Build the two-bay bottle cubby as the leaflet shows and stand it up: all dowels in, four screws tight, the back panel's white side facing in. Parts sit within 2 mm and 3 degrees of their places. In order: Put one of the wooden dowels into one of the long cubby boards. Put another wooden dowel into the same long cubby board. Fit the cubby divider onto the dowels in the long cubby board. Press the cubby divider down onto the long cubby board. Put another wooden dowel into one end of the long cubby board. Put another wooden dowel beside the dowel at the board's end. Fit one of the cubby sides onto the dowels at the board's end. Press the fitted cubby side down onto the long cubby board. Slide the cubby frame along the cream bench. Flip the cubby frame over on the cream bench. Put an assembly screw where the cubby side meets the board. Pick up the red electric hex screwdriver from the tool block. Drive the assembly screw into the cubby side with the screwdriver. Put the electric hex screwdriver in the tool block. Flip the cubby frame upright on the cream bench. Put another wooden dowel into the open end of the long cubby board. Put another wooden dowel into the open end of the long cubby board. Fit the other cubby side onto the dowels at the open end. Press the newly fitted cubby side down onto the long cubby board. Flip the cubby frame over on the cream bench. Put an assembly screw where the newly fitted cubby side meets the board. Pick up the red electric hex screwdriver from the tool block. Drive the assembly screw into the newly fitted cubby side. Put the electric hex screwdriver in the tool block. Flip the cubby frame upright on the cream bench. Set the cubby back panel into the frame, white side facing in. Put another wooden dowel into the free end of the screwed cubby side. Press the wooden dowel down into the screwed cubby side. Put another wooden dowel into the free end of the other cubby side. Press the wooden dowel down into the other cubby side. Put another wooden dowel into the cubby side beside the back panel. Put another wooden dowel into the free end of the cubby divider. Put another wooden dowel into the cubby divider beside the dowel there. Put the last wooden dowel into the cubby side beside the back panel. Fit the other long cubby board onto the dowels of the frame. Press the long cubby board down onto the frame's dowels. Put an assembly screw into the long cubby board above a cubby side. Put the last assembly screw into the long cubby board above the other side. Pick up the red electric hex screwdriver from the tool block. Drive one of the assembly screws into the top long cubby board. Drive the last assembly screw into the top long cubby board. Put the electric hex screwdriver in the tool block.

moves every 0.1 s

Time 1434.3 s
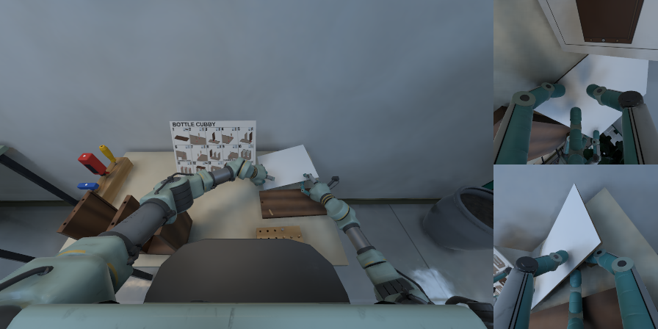C549 R577667376475532591532592476026t500480647i518510647m481511647e595630253 L528672382554576536484468593036t500526647i523487646m477487647e449602314 E500549

Rt500506500i495497500m505497500 Li508494503
Rt500500499i495497500m505497500
Ri495497499m505497499
Ri495497500m505497500 Li509494503
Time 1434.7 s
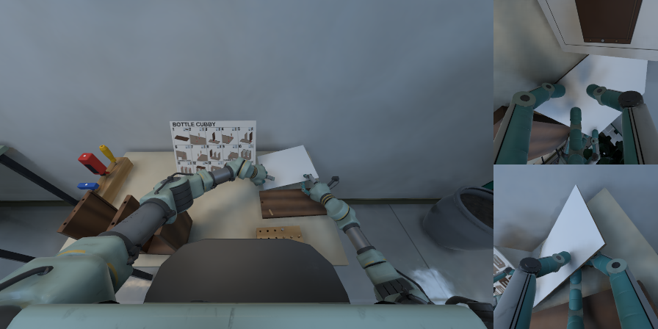C549 R577667376475532591532592476015t500482647i512507647m486508647e595630253 L528672382554576536484468593036t500526647i522487646m477487647e449602314 E500549

Ri495497500m505497500
Ri495497500m504497500
Ri495497499m505497499
Ri496497499m505497499
